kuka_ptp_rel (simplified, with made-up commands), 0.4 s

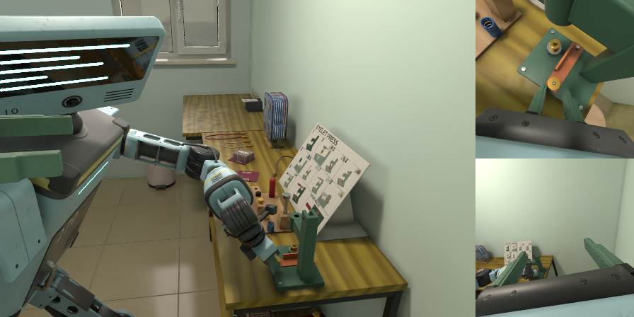R joints 29 78 78 129 -77 74 21, 331 -393 1318, 93 37 -7, 37 -93 2, 110. L joints 105 6 -86 79 -135 96 102, 601 24 816, 43 26 -86, 51 -86 0, 31. Torso joints 364. Base. Camera 512 -693 1431, -1 92 -40, 100 1 1

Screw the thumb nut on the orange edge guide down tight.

R: PTP_REL {A1 0.25, A2 -0.13, A3 0.38, A4 0.04, A5 0.27, A6 0.42, A7 0.04}
L: PTP_REL {A1 0.19, A2 2.41, A3 0.33, A4 0.84, A5 0.04, A6 -0.83, A7 -1.39}
L: GRIP(30.2)
SET_base({forward 0.1, left 0.0, turn_left 0.01})
